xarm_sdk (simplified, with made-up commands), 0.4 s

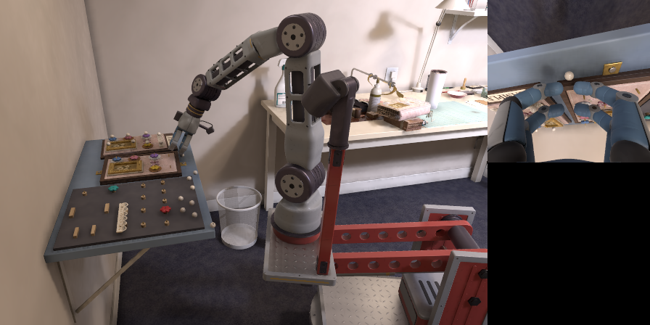R 754 -135 848, 47 9 -88, -18 98 1, 13, tips 18 -15 131, 18 15 131, -18 15 131, -18 -15 131. Base. Camera 387 1019 1382, 9 -89 -44, -99 -11 0
arm.set_servo_cartesian([754.2, -134.7, 848.4, 179.7, 28.5, -169.6])
arm.set_gripper_position(91)
arm.move_thumb(18.3, -14.7, 130.6)
arm.move_index(18.4, 14.7, 131.0)
arm.move_middle(-18.4, 15.2, 131.2)
arm.move_ring(-18.4, -14.7, 131.0)
base.move(0.0, 0.0, 0.0)

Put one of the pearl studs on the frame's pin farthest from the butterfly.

arm.set_servo_cartesian([752.6, -133.8, 831.9, 179.6, 28.5, -169.7])
arm.set_gripper_position(115)
arm.move_thumb(18.3, -16.7, 130.6)
arm.move_index(18.4, 16.7, 131.0)
arm.move_middle(-18.4, 15.8, 131.1)
arm.move_ring(-18.4, -16.7, 131.0)
base.move(0.2, 0.1, 0.0)
